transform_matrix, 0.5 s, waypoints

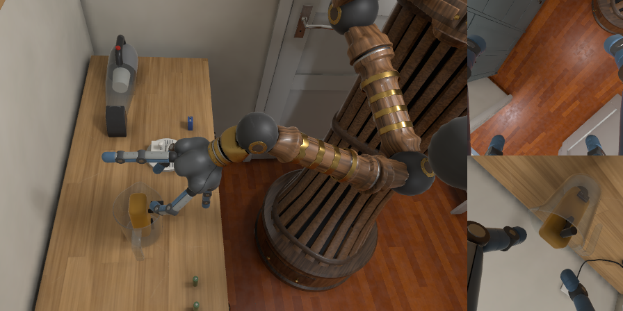R 724 -324 218, 49 -52 -71, 73 69 0, 75, tips 0 -48 179, 146 0 157, 0 47 179, -146 0 158. L 520 475 268, 20 -21 -96, -78 -63 -3, 195, tips 0 110 179, 110 0 179, 0 -110 179, -110 0 179. Camera 976 11 916, -51 -30 -80, -63 77 11
right matrix: -0.486 0.727 0.485 0.724 0.513 0.686 -0.516 -0.324 -0.708 -0.002 -0.706 0.218; gripper: 0.075; thumb: 0.000 -0.048 0.179; index: 0.146 0.000 0.157; middle: 0.000 0.047 0.179; ring: -0.146 0.000 0.158
left matrix: 0.592 -0.780 0.204 0.520 -0.750 -0.625 -0.214 0.475 0.294 -0.026 -0.955 0.268; gripper: 0.195; thumb: 0.000 0.110 0.179; index: 0.110 0.000 0.179; middle: 0.000 -0.110 0.179; ring: -0.110 0.000 0.179

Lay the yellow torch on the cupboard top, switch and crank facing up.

right matrix: -0.504 0.706 0.498 0.757 0.496 0.708 -0.502 -0.342 -0.707 -0.006 -0.707 0.176; index: 0.146 0.000 0.158; middle: 0.000 0.048 0.179; ring: -0.146 0.000 0.157
left matrix: 0.592 -0.780 0.204 0.520 -0.751 -0.625 -0.213 0.474 0.294 -0.028 -0.956 0.268
